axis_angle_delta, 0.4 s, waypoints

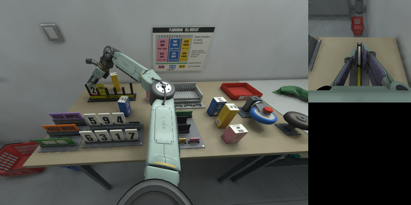R 810 406 118, -6 72 -69, 100 7 -1, 16. Base. Camera 241 1 453, 76 1 -65, 1 -100 0

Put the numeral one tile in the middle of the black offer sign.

position: 0.0 0.0 0.5; gripper: 2.4
base: 0.0 0.0 0.0
